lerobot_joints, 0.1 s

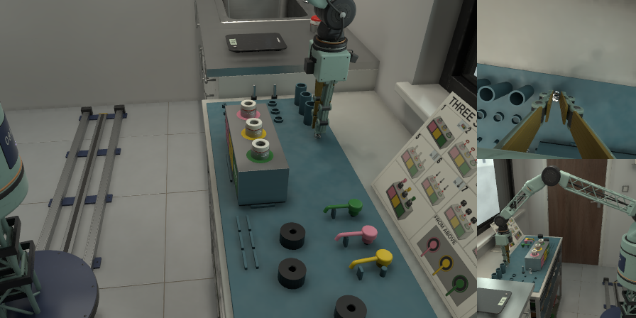R joints 7 64 71 0 45 4, 990 -114 56, 0 0 -100, -19 -98 0, 19. Torso joints 224. Base. Camera 413 -1088 716, 26 77 -58, 95 -31 0
{"j1.pos": 6.8, "j2.pos": 64.1, "j3.pos": 70.9, "j4.pos": 0.1, "j5.pos": 45.1, "j6.pos": 3.9, "grip.pos": 11, "t1.pos": 224.0, "forward.pos": 0.0, "left.pos": 0.0, "turn_left.pos": 0.0}

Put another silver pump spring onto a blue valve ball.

{"j1.pos": 6.9, "j2.pos": 63.6, "j3.pos": 71.3, "j4.pos": 0.2, "j5.pos": 45.3, "j6.pos": 3.8, "grip.pos": 0, "t1.pos": 224.0, "forward.pos": 0.0, "left.pos": 0.2, "turn_left.pos": 0.0}
